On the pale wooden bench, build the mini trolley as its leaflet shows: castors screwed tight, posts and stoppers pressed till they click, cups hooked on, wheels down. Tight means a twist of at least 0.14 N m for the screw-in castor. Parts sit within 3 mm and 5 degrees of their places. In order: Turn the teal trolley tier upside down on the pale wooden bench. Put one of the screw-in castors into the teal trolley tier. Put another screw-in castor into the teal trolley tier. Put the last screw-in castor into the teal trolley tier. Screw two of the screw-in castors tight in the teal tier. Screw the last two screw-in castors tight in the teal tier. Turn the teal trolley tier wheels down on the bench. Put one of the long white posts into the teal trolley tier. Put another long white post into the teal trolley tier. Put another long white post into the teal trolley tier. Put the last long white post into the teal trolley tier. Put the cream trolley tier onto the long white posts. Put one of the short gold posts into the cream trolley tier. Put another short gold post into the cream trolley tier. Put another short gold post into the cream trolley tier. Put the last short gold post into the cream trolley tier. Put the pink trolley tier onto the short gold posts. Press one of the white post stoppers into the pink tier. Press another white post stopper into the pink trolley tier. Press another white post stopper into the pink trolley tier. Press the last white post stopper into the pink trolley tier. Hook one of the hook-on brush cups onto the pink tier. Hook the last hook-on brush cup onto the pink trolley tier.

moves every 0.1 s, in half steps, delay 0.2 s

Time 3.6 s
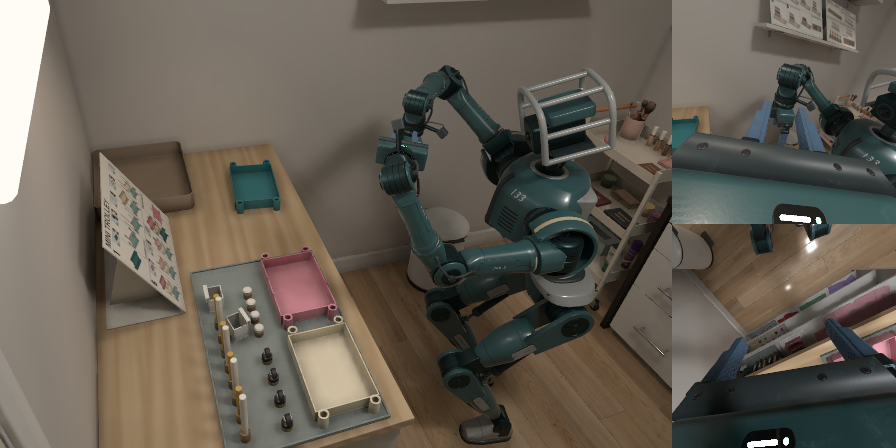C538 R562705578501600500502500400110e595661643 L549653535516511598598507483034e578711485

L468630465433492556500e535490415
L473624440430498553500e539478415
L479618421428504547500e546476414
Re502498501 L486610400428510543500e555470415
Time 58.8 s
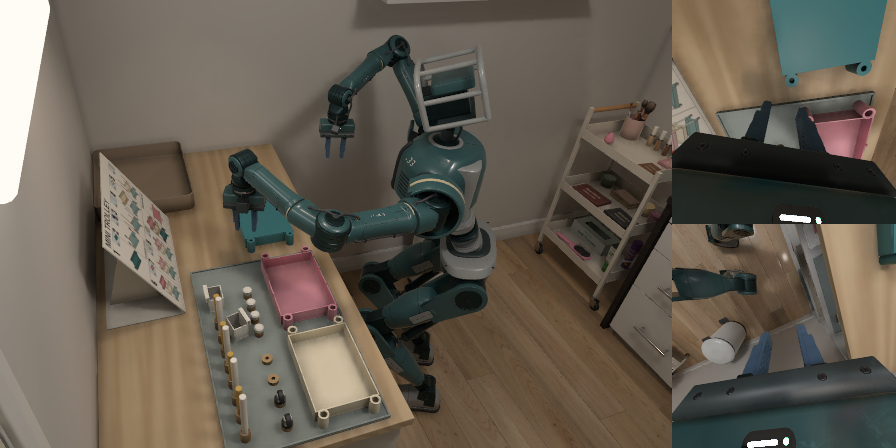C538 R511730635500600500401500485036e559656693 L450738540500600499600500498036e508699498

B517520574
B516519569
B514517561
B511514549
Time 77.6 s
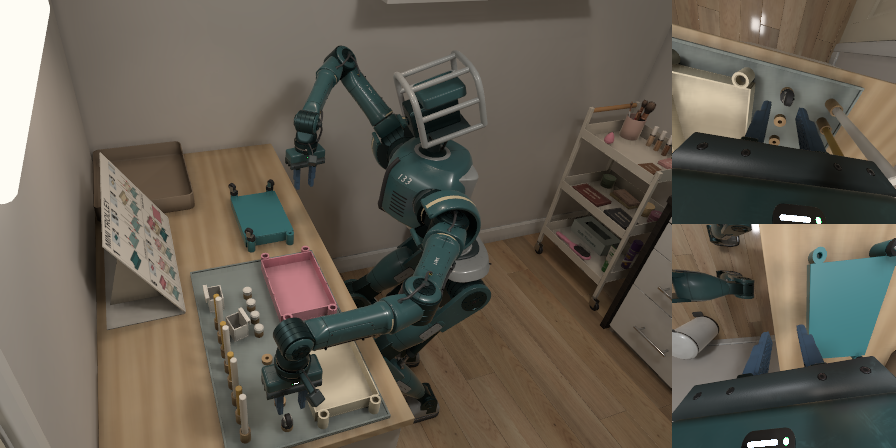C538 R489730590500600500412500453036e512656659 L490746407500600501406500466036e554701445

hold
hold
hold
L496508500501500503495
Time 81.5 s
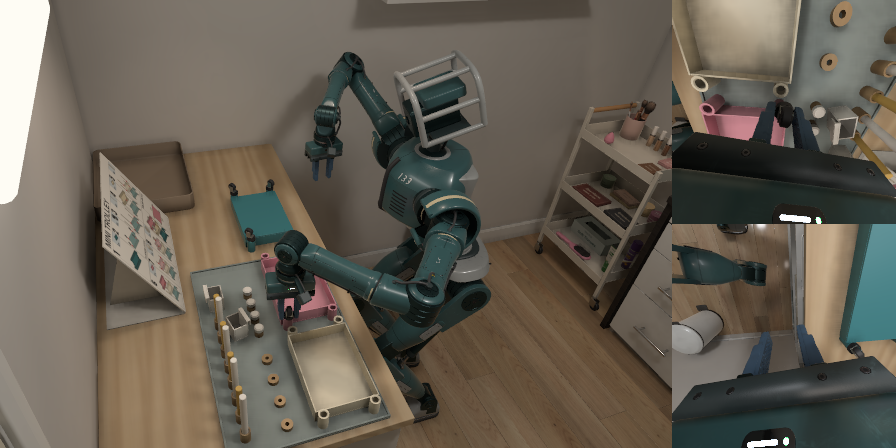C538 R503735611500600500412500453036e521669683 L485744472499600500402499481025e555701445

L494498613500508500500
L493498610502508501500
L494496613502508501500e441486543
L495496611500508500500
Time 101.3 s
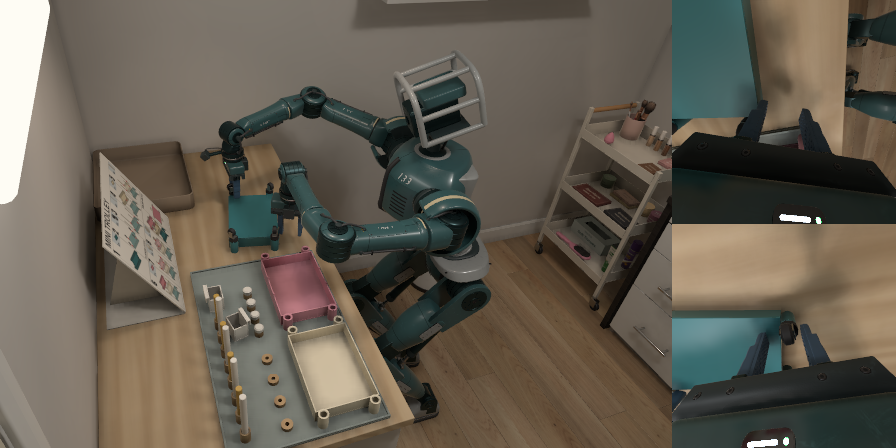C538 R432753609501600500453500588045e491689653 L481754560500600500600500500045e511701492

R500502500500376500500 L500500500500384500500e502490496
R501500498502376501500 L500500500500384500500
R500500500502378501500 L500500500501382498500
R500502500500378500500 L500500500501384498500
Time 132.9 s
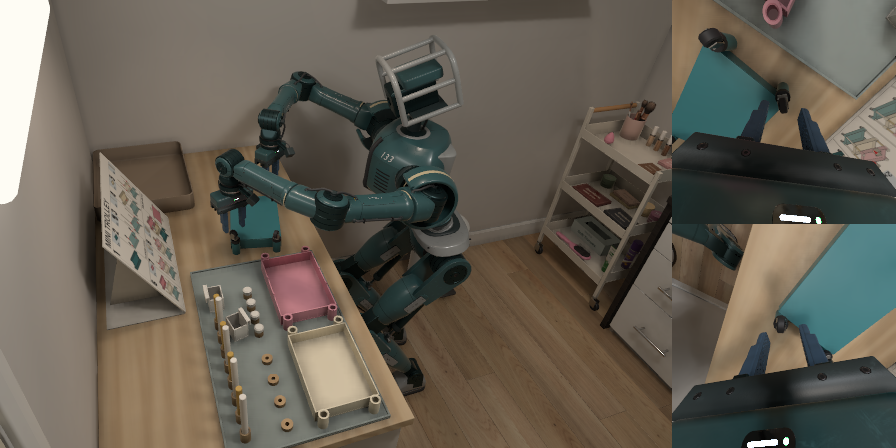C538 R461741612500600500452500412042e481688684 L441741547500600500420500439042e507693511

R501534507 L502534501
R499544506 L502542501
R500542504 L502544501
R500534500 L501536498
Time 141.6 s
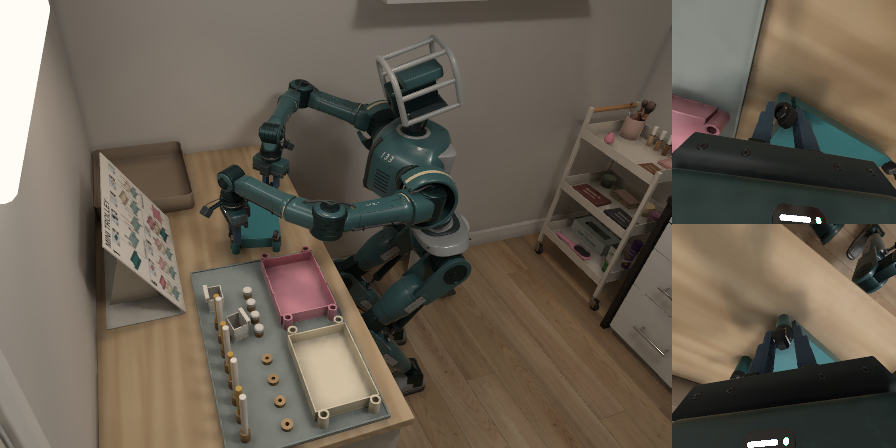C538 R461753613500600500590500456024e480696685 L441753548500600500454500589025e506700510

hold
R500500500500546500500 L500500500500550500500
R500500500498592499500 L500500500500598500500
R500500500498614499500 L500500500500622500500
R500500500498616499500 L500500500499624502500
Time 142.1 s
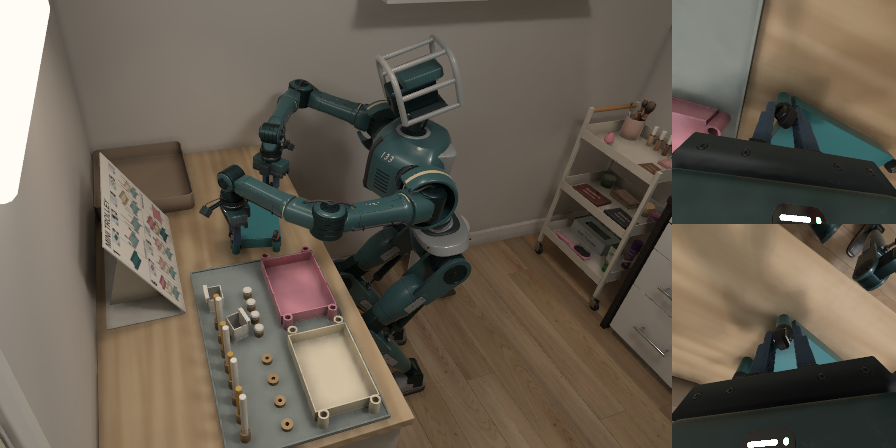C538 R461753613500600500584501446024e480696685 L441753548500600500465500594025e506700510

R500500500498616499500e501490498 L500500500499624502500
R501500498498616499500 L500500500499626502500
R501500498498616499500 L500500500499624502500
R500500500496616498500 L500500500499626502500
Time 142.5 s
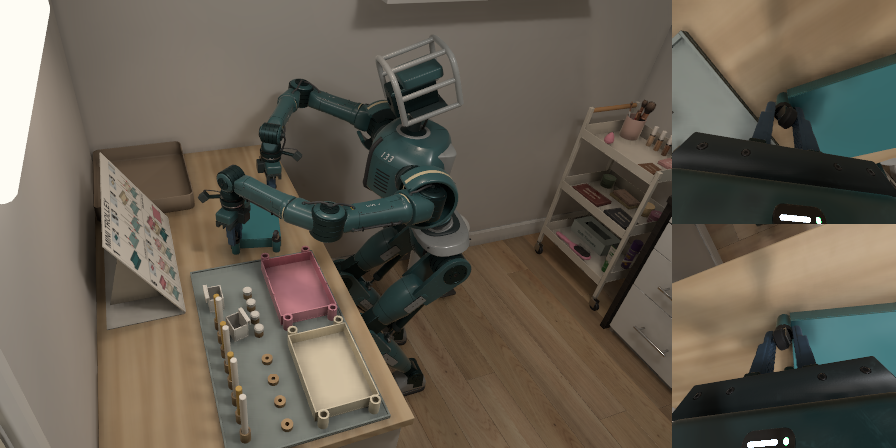C538 R461753613499600501518501402024e480695685 L441753548501600500550500587025e506701510

R500500500496616500500e504488502 L500500500499624502500
R500500500497616501500 L500500500499624502500
R498500499497616501500 L500502500501624503500
R498500499497616501500 L497502501501626503500
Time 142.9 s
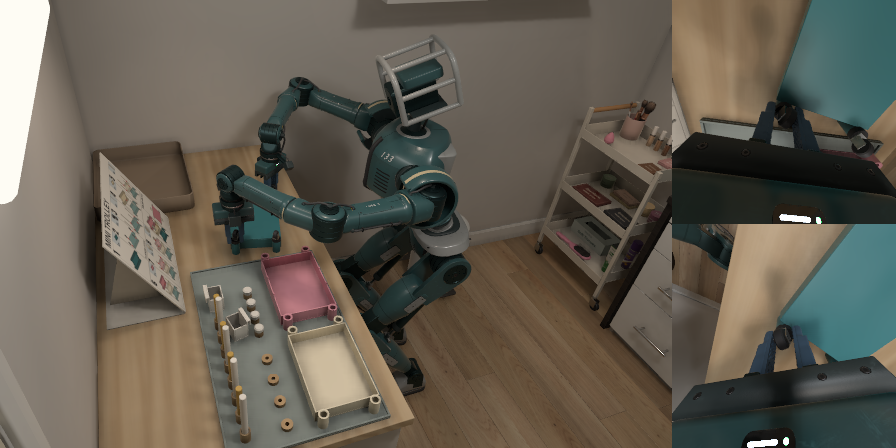C538 R461753613500600501440501420024e480693685 L441753548501600500599499516024e506702510

R498500499497616501500 L497502501500624504500
R498500499499616502500e503486499 L499500502500624504500
R498500499499614502500 L500500500501624503500
R499500497500616500500 L499500502500626500500
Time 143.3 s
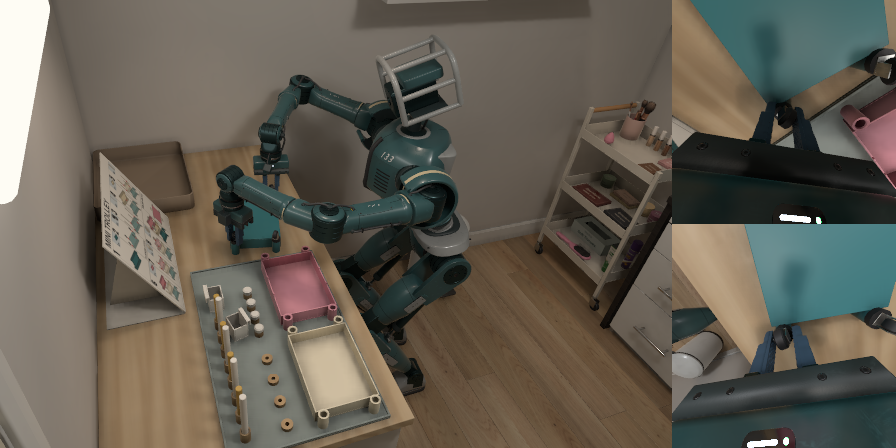C538 R461753613500600500400501491024e481692685 L441753548501600500574499433025e506702510

R500500500498616499500 L499500502499624502500
R500500500499616502500e503486499 L501500503501616503500
R500500500499614502500 L501500503502574501500
R501500498498614499500 L501500503500530500500
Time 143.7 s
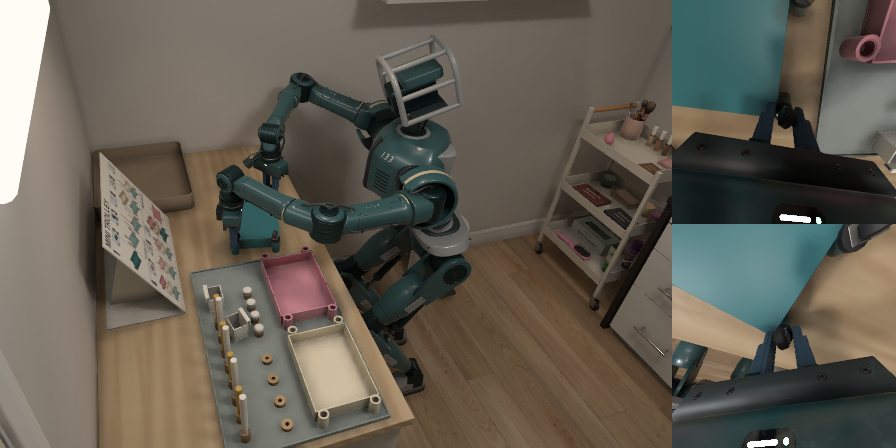C538 R461753613501600501426500567024e481690684 L441753548500600500495500400024e506703510

R498500499498616499500e504484497
R498500499497616501500
R499500497497616501500 L500500500
R501500498498616499500
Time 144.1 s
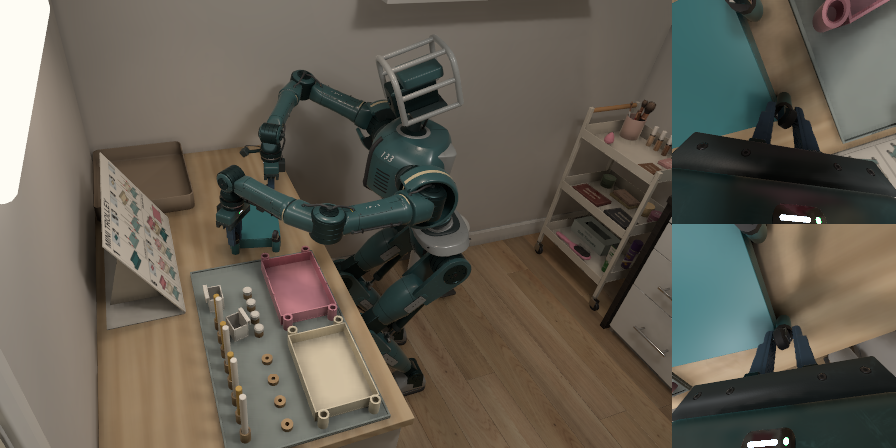C538 R461753613500600501499499600024e482687684 L441753548500600500462500407024e506703510

R501500498498618499500
R500500500497616501500e506480496
R500500500497616501500
R500500500497608501500
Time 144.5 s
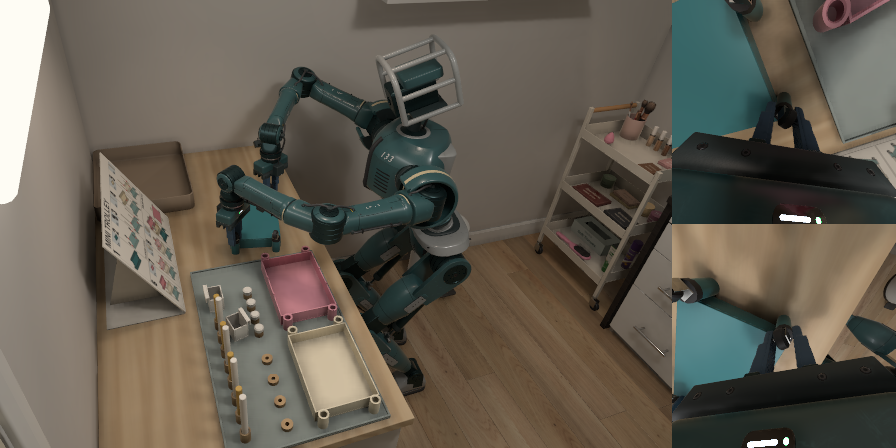C538 R461753613500600501573499568024e482684683 L441753548500600500462500407024e506703510

R500500500500570500500 L500500500
R500500500500528500500
hold
hold
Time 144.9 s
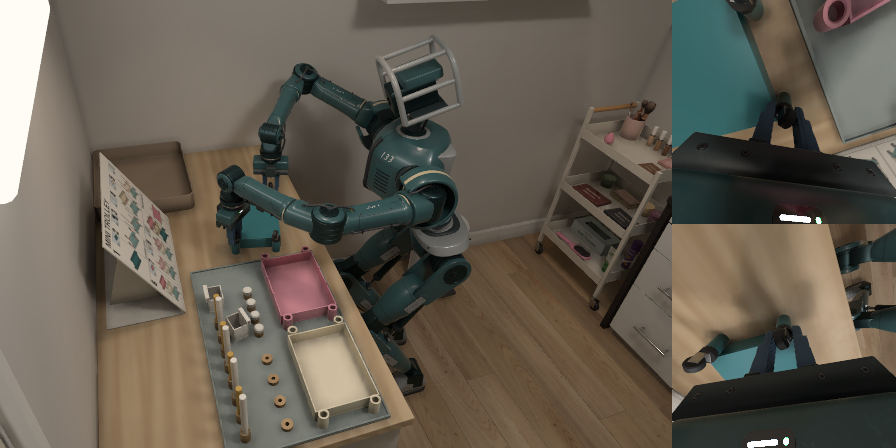C538 R461753613500600500600500505024e483681682 L441753548500600500463500407024e506703510

R500500500500500500521 L500500500500500500520
hold
hold
hold
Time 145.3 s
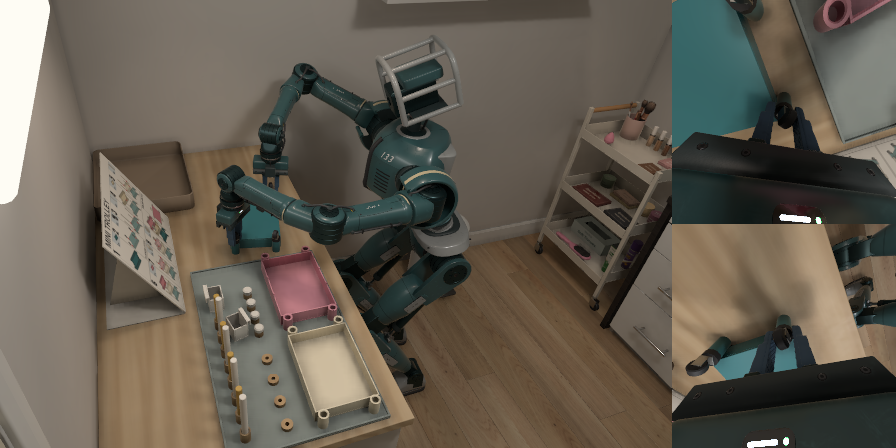C538 R461753613500600500600500502027e483681682 L441753548500600500463500407030e506703510

R500500500500492500500 L500500500500492500500
R500500500500452500500 L500500500500454500500
R500500500500410500500 L497500501501414498500
R500500500502386501500 L497500501501390498500
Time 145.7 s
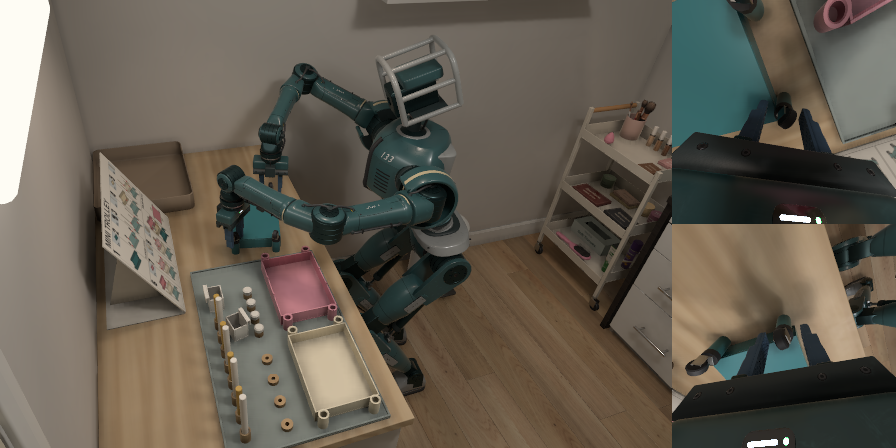C538 R461753613500600500600500504045e483681682 L441753548500600500464500407044e506703510

R499502502502384501500e496512503 L499500502501386498500
R500500500500382500500 L500500500500384500500
R500500500500382500500 L500500500500386500500
R500500500502382501500 L500500500500384500500
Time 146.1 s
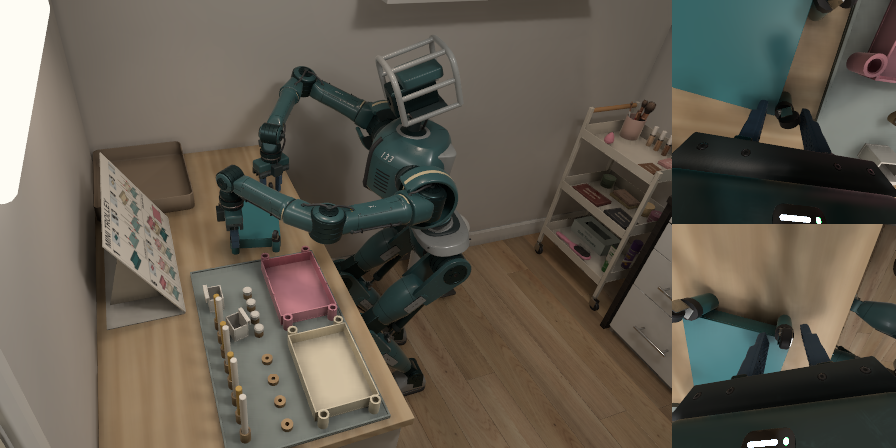C538 R461753613500600500572500569045e482684683 L441753548501600500533500406044e506703511

R500500500502382501500e497510501 L500500500503384499500e501492498
R500500500502382501500 L500500500503384499500
R500500500502382501500 L500500500501386498500
R500500500500382500500 L500500500501384498500
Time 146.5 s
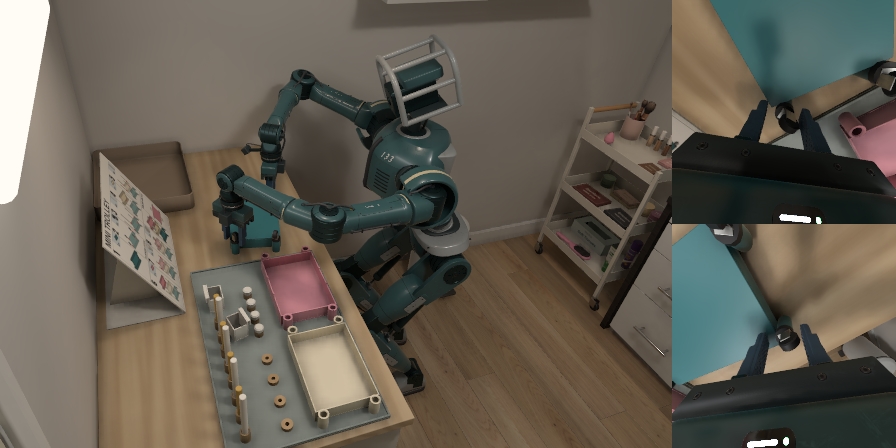C538 R461753613500600500496500600045e482687684 L441753548500600500592500460044e506702510

R500500500500382500500e500506504 L500500500500386500500
R500500500502382501500 L500500500500384500500
R500500500502382501500 L500500500501384498500
R500500500500382500500 L500500500501384498500
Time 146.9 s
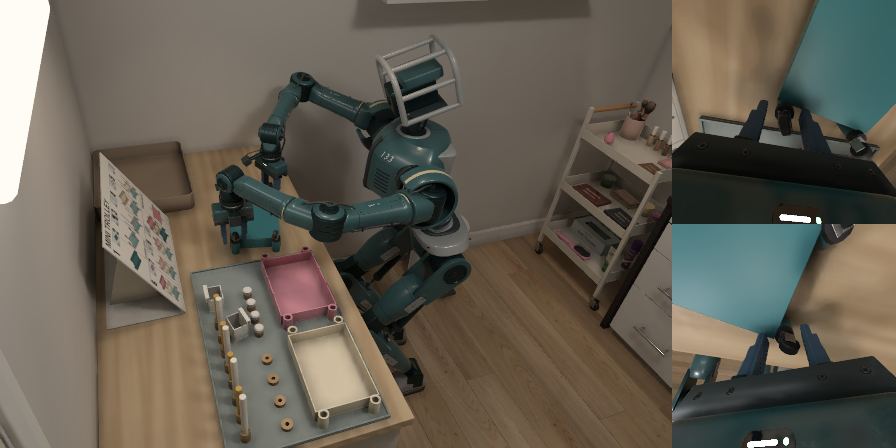C538 R461753613500600500423500563045e481689684 L441753548500600500591500540044e506702510

R500500500500382500500 L500500500501386498500
R500500500502382501500 L500500500500386500500
R500502500502390501500e499502497 L500500500500386500500
R500500500500430500500 L500500500501386498500
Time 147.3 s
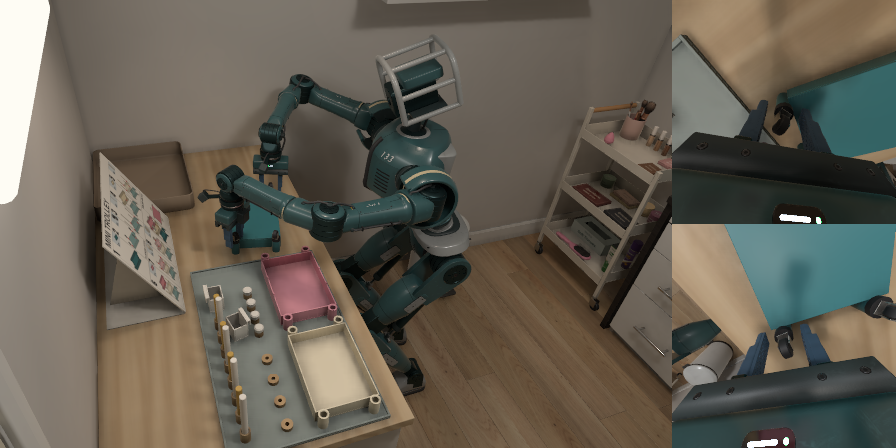C538 R461753613500600500401500484045e481692685 L441753548501600500532500595044e506701510

R500500500500472500500 L500500500501384498500
L500500500501384498500
L500500500500384500500
L500500500500386500500
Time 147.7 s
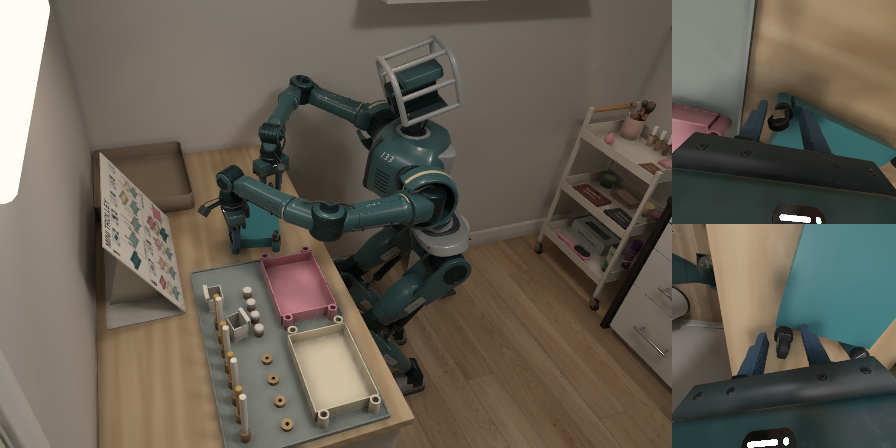C538 R461753613500600500422500437045e481692685 L441753548501600500453500588044e506701511

L500498500501384498500
L500500500501384498500e502488501
R500500500500500500460 L500500500501394498460
R500500500500500500460 L500500500500430500460
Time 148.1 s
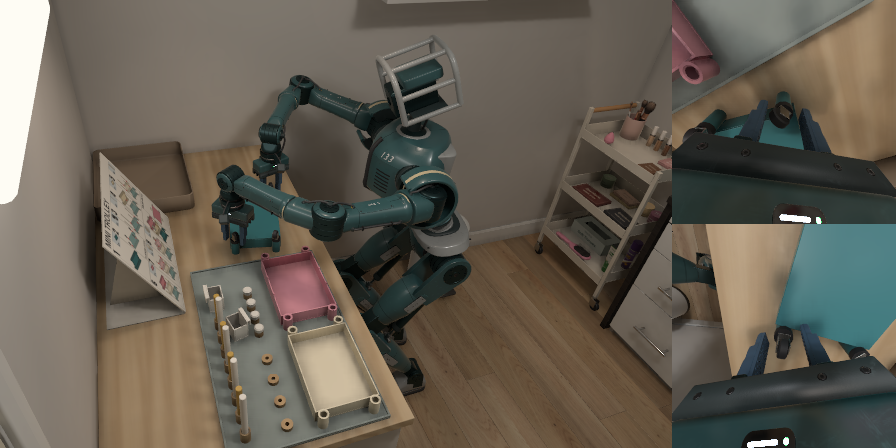C538 R461753613500600500422500437045e481692685 L441753548500600500403500525044e506701510

R500500500500500500460 L500500500500472500460
hold
hold
hold
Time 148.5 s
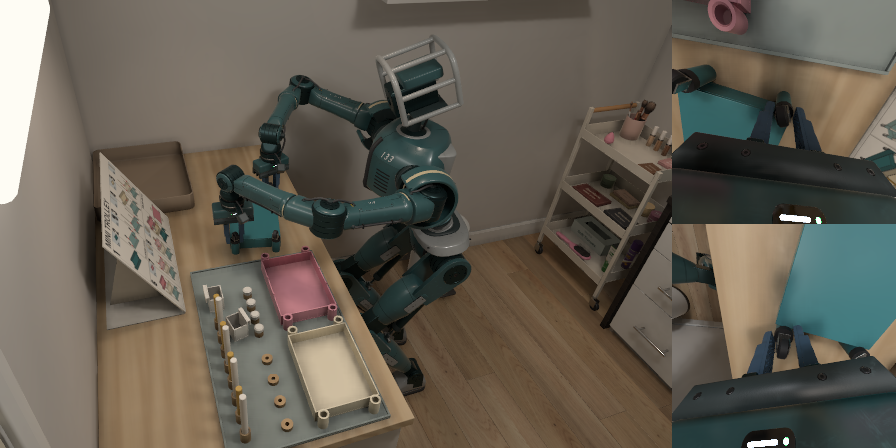C538 R461753613500600500422500437025e481692685 L441753548500600500404500474026e506699511

hold
hold
R500500500500548500500 L500500500500550500500
R500500500500598500500 L500500500499600502500
R500500500498624499500 L500500500499622502500
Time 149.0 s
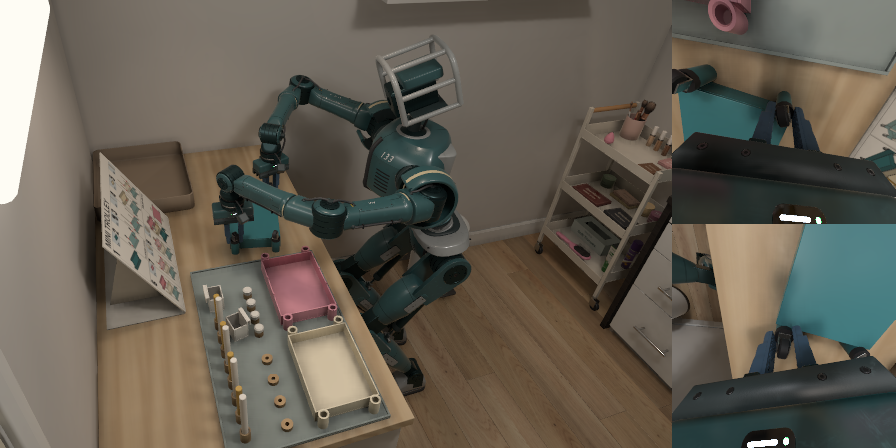C538 R461753613500600500421500439024e481692685 L441753548500600500403500476024e506699511

R500500500498624499500 L500500500499624502500
R500500500498624499500e503486499 L500500500499624502500
R500500500498624499500 L500500500499624502500
R502500501498624499500 L500500500501624503500
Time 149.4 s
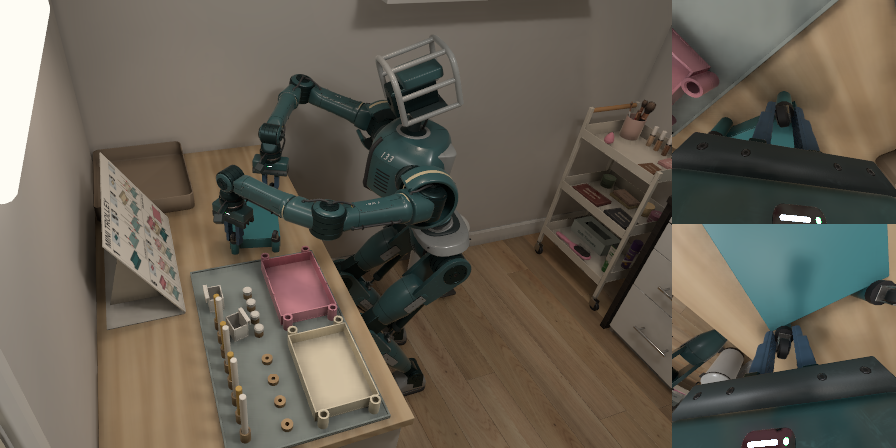C538 R461753613500600500402500520024e481691684 L441753548501600500419501559024e506700511

R502500501498626499500 L500500500501626503500
R500500500498624499500e504484497 L500500500501624503500
R500500500498620499500 L500500500501620503500
R500500500498600499500 L500500500499600502500
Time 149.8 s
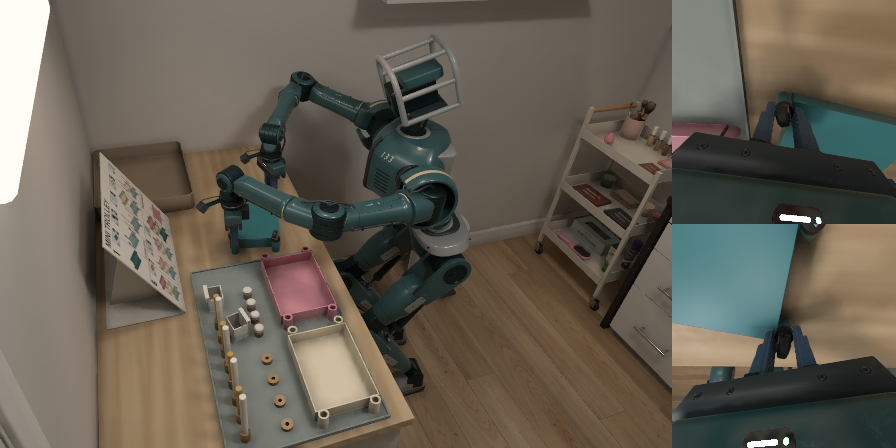C538 R461753613500600501454499589024e481689684 L441753548501600500494500600024e506701511

R501500498498576499500 L499500502499576502500
R501500498498564499500 L499500502499564502500
R501500498497562501500 L499500502499562502500
R499500497497562501500 L499500502499562502500
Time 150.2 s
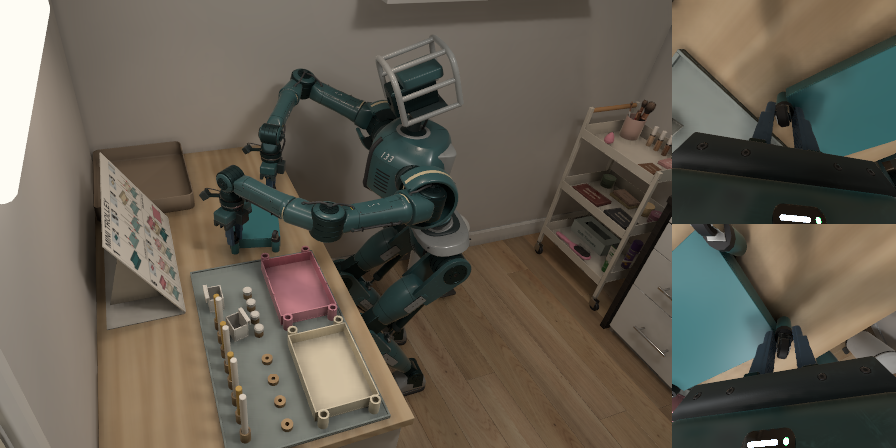C538 R461753613500600501519499598024e482686683 L441753548500600500557500582024e506701510

R499500497497560501500 L500500500499562502500
R499500497497560501500 L500502500500562500500
R499500497497562501500e503488499 L501502503500562500500
R499500497497562501500 L501502503499560502500
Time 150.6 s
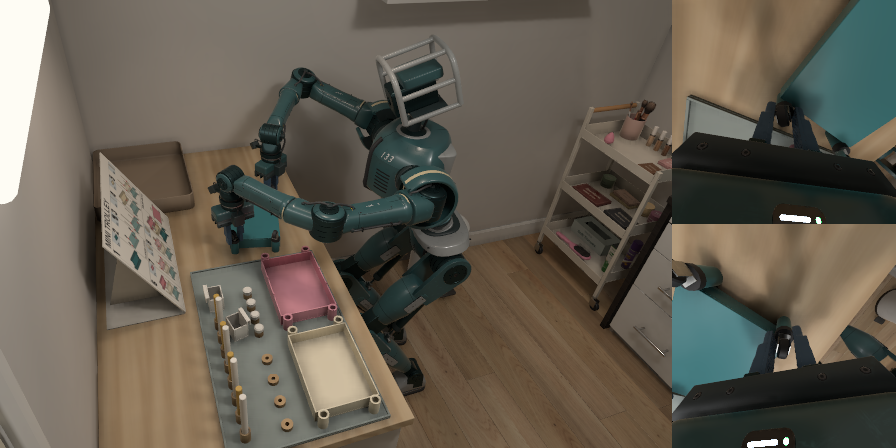C538 R461753613500600501559499581024e482685683 L441753548500600500587500550024e506702510

R499500497497562501500 L501500503501562503500
R498500499497560501500 L501500503501562503500
R498500499497558501500 L499502502500558500500
R500500500500480500500 L500500500500480500500
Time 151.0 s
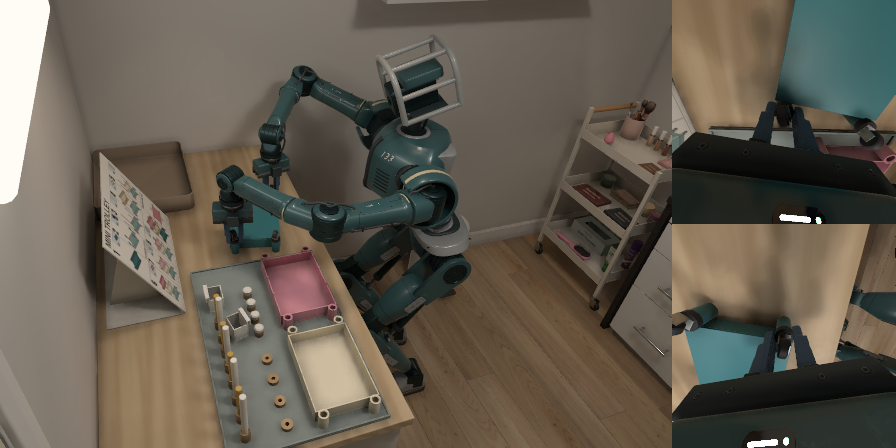C538 R462753613500600501588499548024e482683683 L441753548500600500600500508024e506702510

hold
hold
hold
hold
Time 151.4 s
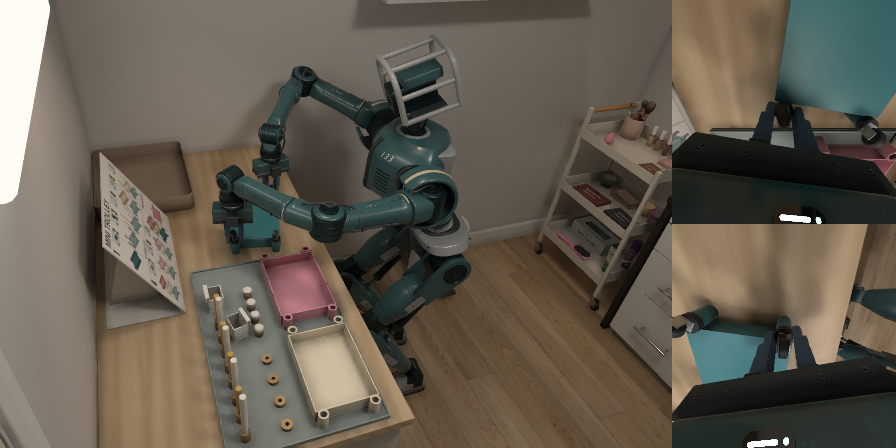C538 R461753613500600501586499551024e482684683 L441754548501600500599499511024e506702510

R500500500500522500500 L498498499500520500500
R500500500500540500500 L500498500500536500500
R500500500500534500500 L500500500500530500500
hold
hold
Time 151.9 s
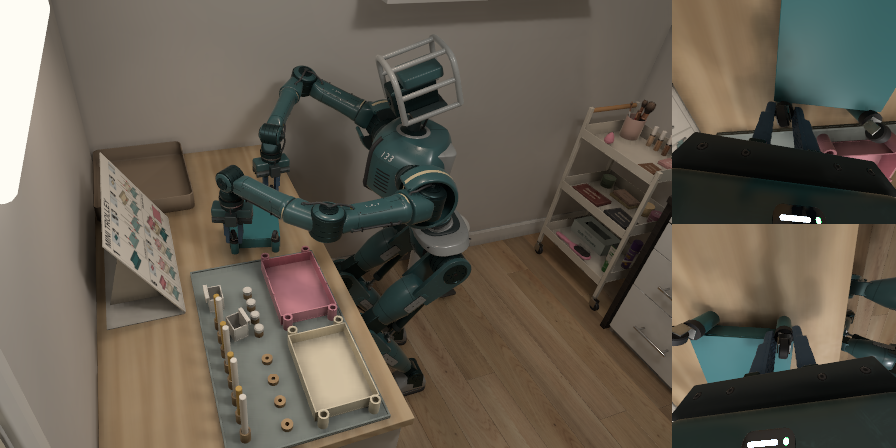C538 R462753613500600501592499539024e482683683 L441753548501600500600499499024e506702511

hold
R499500502500502500521
hold
hold
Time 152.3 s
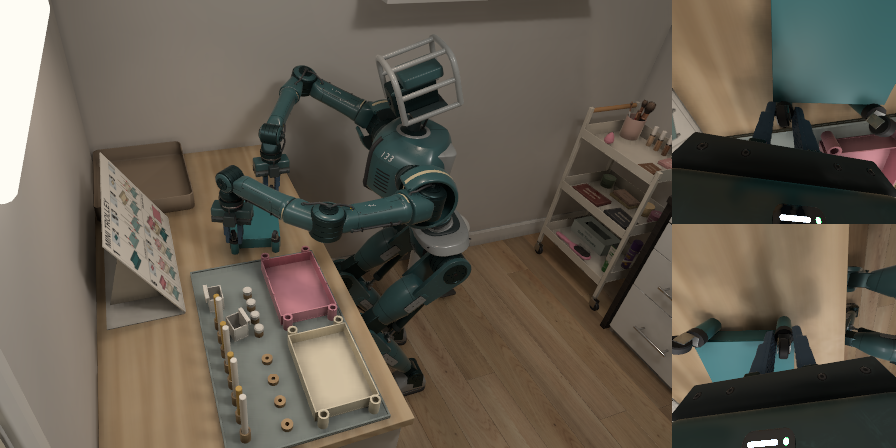C538 R462753613501600501594499533024e482683683 L441754548501600500600499494024e506702511

hold
hold
hold
R500500500500476500500
R500500500502432501500
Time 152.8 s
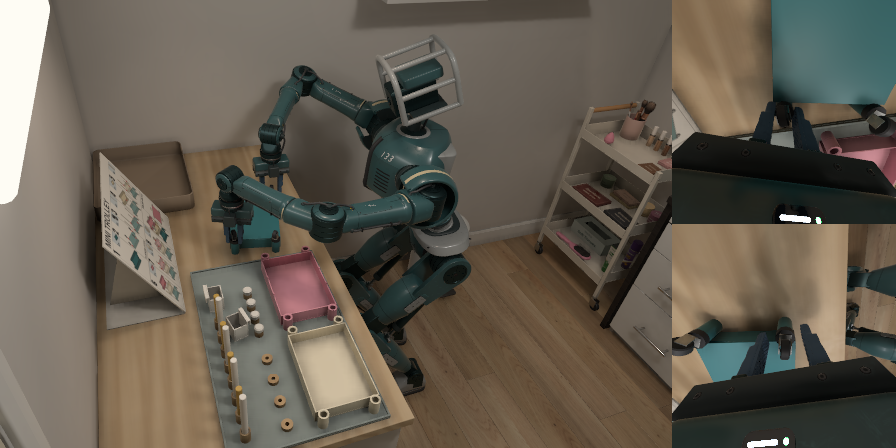C538 R462753613501600501595499533045e482683683 L441754548501600500600499493024e506702511

R500500500502400501500e498506499
R500500500501390498500
R501498498501388498500
R500500500500388500500
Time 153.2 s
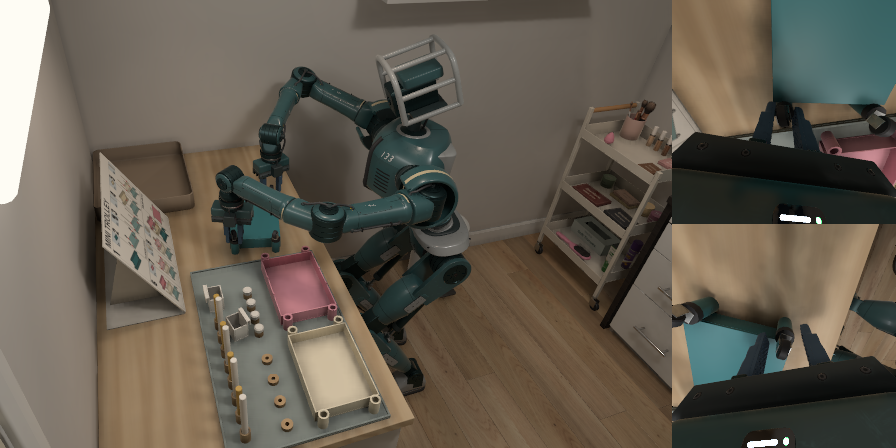C538 R462753613500600501574499567045e482684683 L441754548501600500600499493024e506702511

R500500500500386500500
R500500500501388498500e497508501
R500500500501388498500
R500500500500388500500
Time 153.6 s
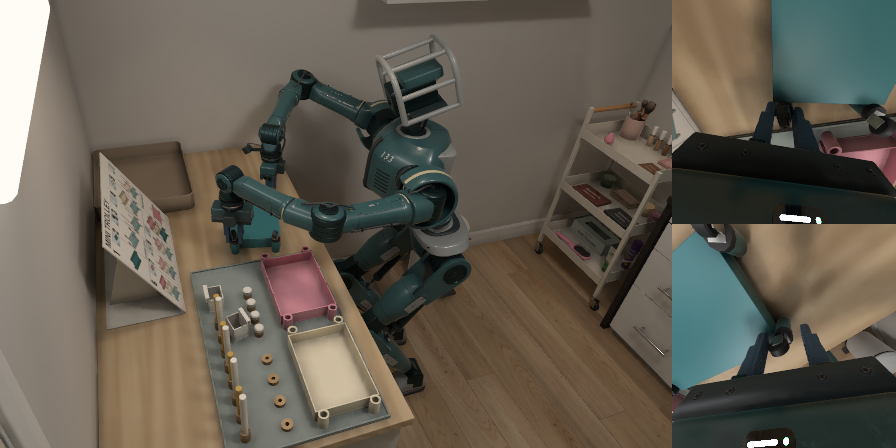C538 R462753613500600501503499600045e481687684 L441754548501600500600499493024e506702511

R500500500500386500500
R500500500500388500500
R500500500500410500460
R500500500500454500460
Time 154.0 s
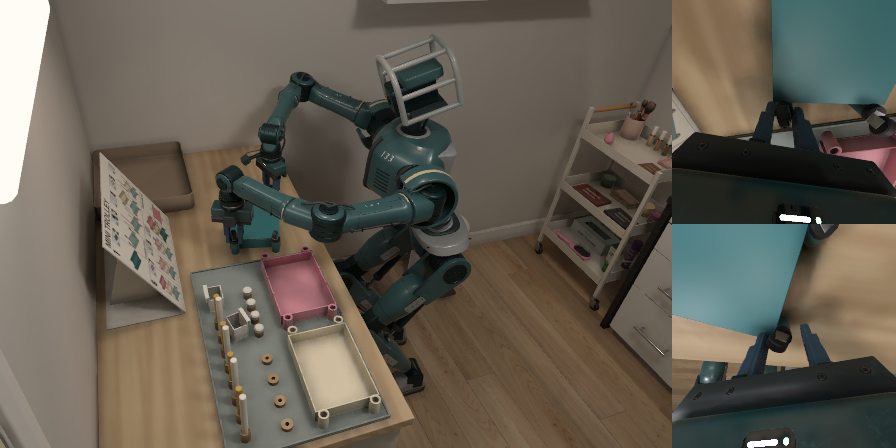C538 R462753613500600501430500571045e481690684 L441754548501600500600499493024e506702511

R500500500500488500460
R500500500500500500465
hold
hold
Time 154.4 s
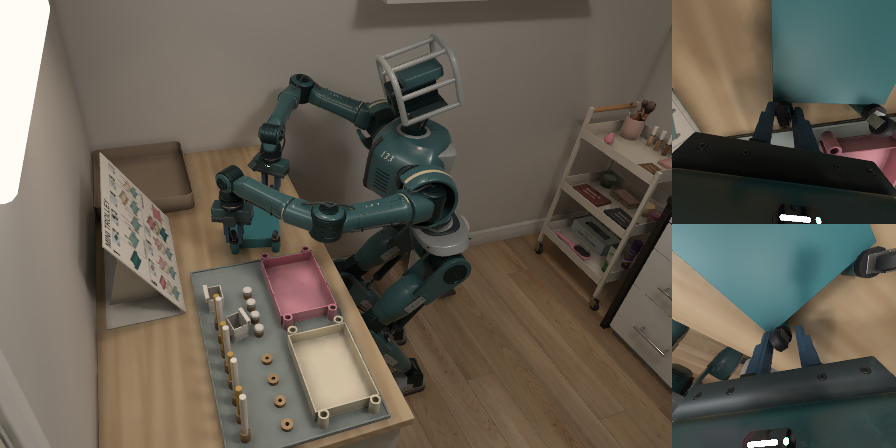C538 R462753613500600501407500537026e481691684 L441754548501600500600499494024e506702511

hold
hold
R500502500500522500500e502490496 L500498500499526502500
R500502500500542500500 L500498500499546502500
R500502500500536500500 L500498500500538500500
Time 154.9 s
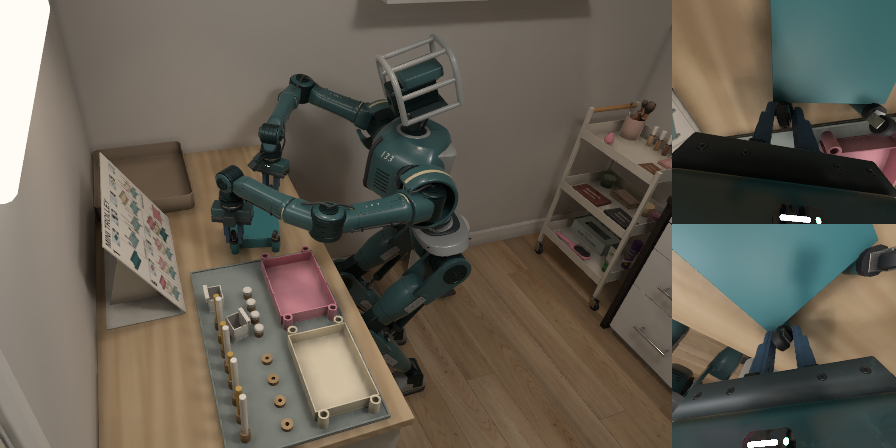C538 R462753613500600501408500538024e481691684 L441754548501600500600499492024e506702511

L500500500500518500500
hold
hold
R499500502500496500500 L502500501500496500500
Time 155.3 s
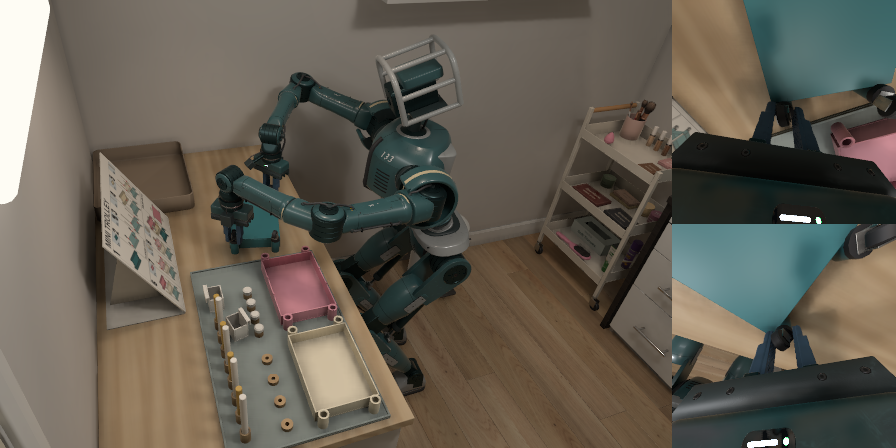C538 R462753613500600501416500555024e481690684 L441753548500600499596499472024e505702511

R499500502500492500510 L502500501500492500510
R500500500500492500507 L502500501500492500507
hold
hold
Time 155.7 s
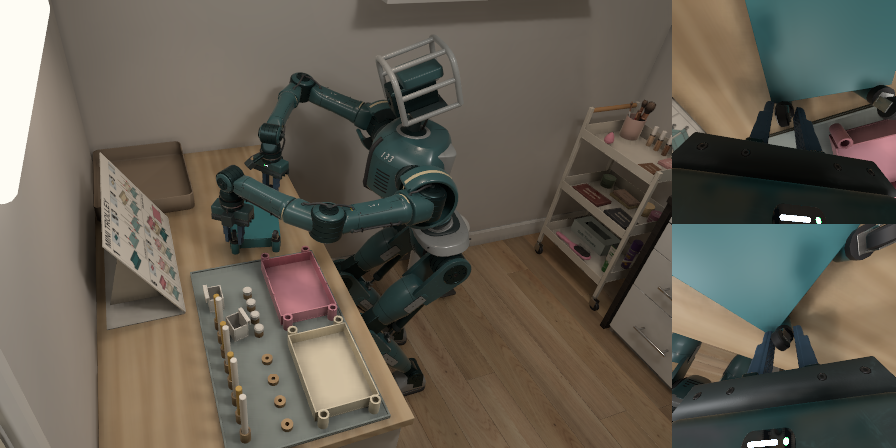C538 R462753613501600501415500552031e481690684 L441753548501600499597499475033e506702511

hold
hold
hold
hold
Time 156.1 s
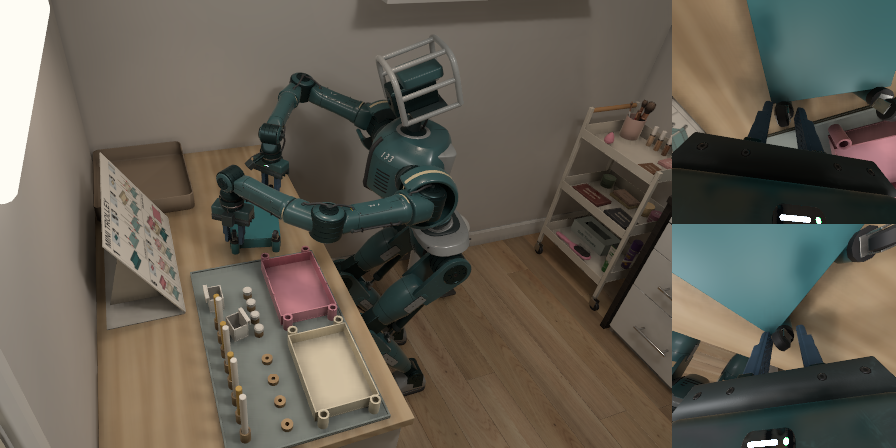C538 R462753613501600501414500551033e481690684 L441753548501600499597499475031e506702510

hold
R500492500 L500490500
R500482500 L500478500
R500462500 L500458500
R499448497 L505446498
R494442484500496500500 L520440496
